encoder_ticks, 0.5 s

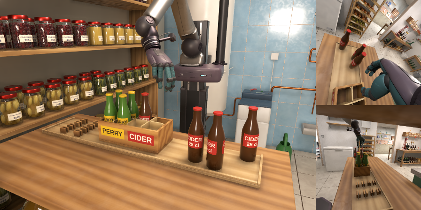R joints 15 37 9 86 40 42 -83, 627 14 243, 1 0 -100, 68 74 1, 41, tips 15 19 124, 24 75 125, 6 74 125, -10 40 66, -22 39 59. Torso joints 765. Camera 1387 251 410, -91 -31 -28, -32 95 0
2221,2470,2147,3027,2499,2526,1099,41,15,19,124,24,75,125,6,74,125,-10,40,66,-22,39,59,765

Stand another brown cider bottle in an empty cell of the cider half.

2037,2567,2104,2885,2456,2484,1272,41,15,19,124,24,75,125,6,75,125,-10,40,66,-21,39,59,765
